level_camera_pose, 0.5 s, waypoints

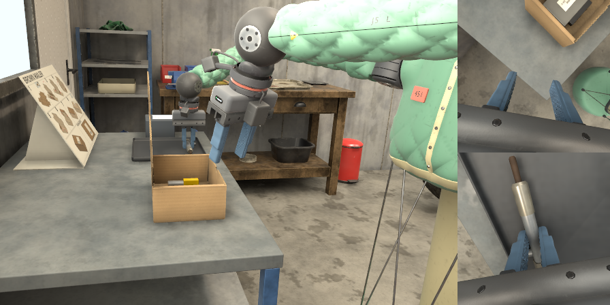R -128 370 1354, 0 100 0, -98 0 -18, 17. L 8 196 679, -21 95 22, 75 1 66, 50. Base. Camera 1248, 1 28 96, 100 -4 0
R468593588500600500402500482017 L502549420479595522575501566050 B500500500

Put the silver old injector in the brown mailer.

R468586588500600500402500482000
